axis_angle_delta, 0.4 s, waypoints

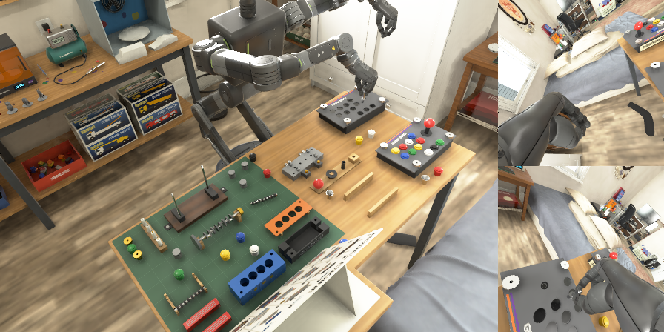R 512 165 913, 0 -1 -100, 86 52 -1, 0, tips 15 38 125, 17 56 126, 6 45 63, -10 43 56, -22 42 51. L 369 462 993, 0 0 -100, -95 -30 0, 0, tips 12 -45 121, 24 -48 125, 6 -54 126, -10 -42 61, -22 -40 55. Base. Camera 1192 -866 1735, -59 40 -70, 63 77 -10

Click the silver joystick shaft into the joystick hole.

right position: -3.2 4.8 -0.7; rotation: 0.05 0.02 1.00 12.9; thumb: 0.2 1.5 -0.5; index: 0.2 -1.5 -0.6; middle: 0.0 0.0 0.0; ring: 0.0 0.0 0.0; little: 0.1 -0.1 0.0
left position: 0.0 0.0 0.0; gripper: 0.0; thumb: 0.1 0.1 0.1; index: 0.0 0.1 0.0; middle: 0.0 0.2 -0.1; little: 0.1 0.0 -0.1
base: 0.0 0.0 0.0
